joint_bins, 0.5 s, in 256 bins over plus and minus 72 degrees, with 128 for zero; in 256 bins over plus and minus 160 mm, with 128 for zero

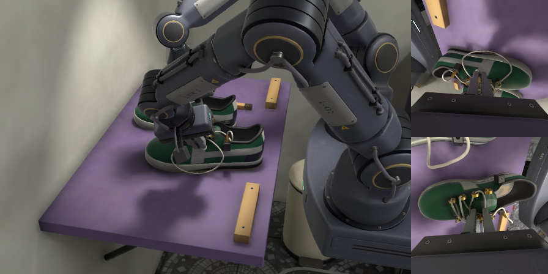R joints -37 47 -12 84 6 71 -68, 418 39 98, -29 11 -95, -95 -11 28, 13. L joints 15 32 22 106 6 52 -76, 410 82 88, -17 -58 -80, 95 11 -28, 5. Torso joints 472. Base. Camera 210 913 645, 18 -82 -54, -98 -22 0

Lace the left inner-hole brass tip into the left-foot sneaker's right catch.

123 131 126 124 122 133 132 29 137 130 134 131 138 123 117 0 128 128 128 128
